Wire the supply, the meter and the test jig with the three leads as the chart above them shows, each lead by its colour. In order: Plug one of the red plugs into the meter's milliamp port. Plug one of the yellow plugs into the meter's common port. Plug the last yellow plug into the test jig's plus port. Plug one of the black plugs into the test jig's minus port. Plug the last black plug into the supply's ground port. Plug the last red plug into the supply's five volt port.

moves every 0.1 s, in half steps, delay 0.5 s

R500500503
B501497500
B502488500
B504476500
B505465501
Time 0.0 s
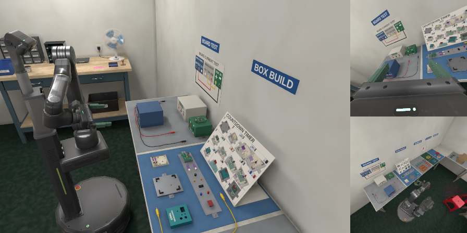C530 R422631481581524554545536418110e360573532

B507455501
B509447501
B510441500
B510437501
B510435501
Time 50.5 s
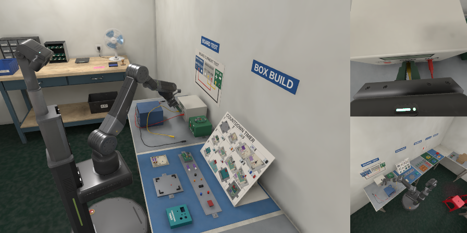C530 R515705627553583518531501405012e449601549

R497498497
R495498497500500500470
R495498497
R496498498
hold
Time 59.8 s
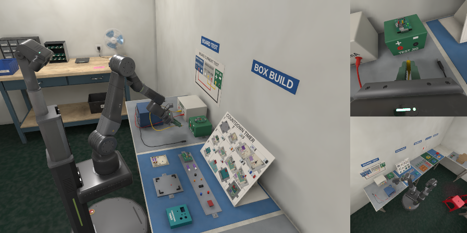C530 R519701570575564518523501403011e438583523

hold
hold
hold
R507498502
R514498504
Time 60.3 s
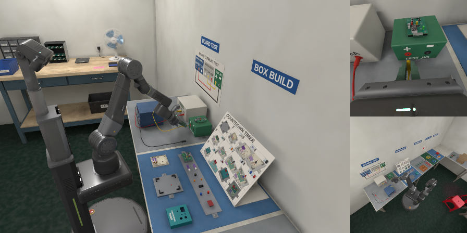C530 R524705573573564522529500404011e445586526

R517498504
R515498503
R515496503
R518496503
R520496504
R522496505
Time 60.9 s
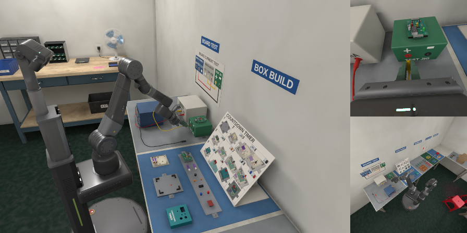C530 R526704574573564522529500404011e446587526

R522496505500502497500
hold
hold
R515494503
R517494504
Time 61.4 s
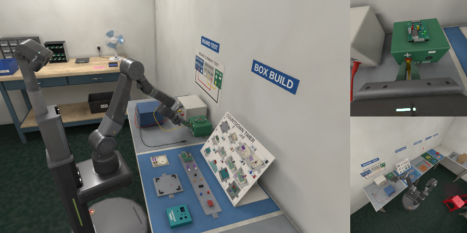C530 R529704575573565522529500404011e448588526

hold
hold
R508496501
R500498497
R497498497
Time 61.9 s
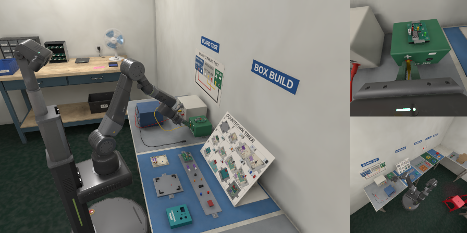C530 R530704575572566521528500404011e448588526

R497498497
R497498497
hold
hold
R497498497500500500519
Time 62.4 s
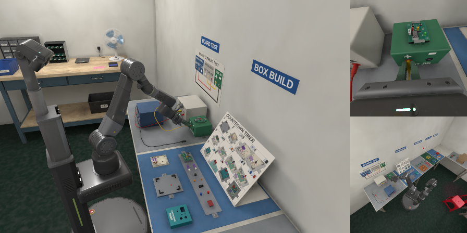C530 R530704575573564522528500404011e448588526

hold
hold
hold
hold
hold
R495490497
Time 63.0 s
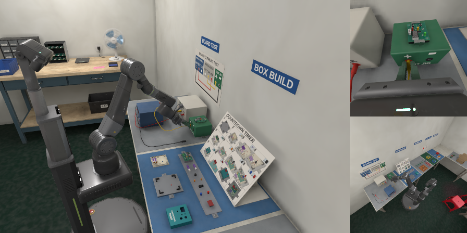C530 R530704575573564522528500404011e448588526

R488476495
R481460490502500499500
R474450482502500496500
R470456465503504495500
R470474444502508493500
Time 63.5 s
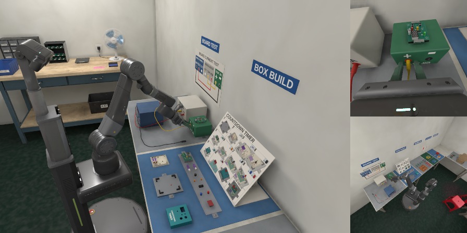C530 R529703574573564522528500404030e447587526

R471494423500510494500
R469504408500510494500
R469508403502512493500
R469510405502510493500
R475516419502508496500
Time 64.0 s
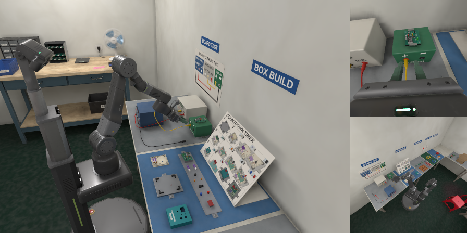C530 R522694567576561521526500403030e437581518

R486524438500508500500
R499532462498506501500
R507534484497504503500
R507526496
R504510499
